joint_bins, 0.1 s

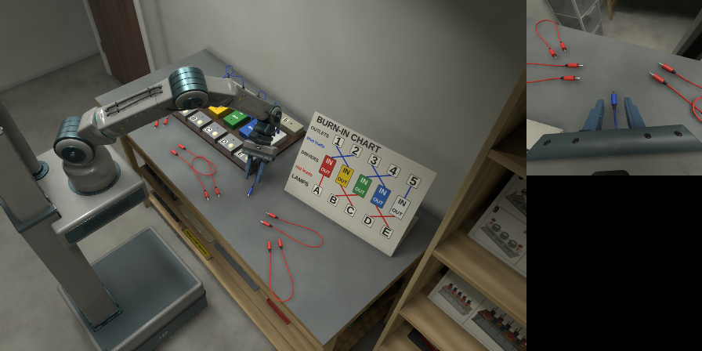R joints 38 61 24 81 -49 84 -20, 475 -303 55, -61 -29 -74, -42 91 0, 34. Torso joints 540. Base. Camera -138 -1042 1164, 44 49 -75, 74 -67 -1

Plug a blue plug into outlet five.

127 129 128 127 128 129 128 79 128 128 128 128
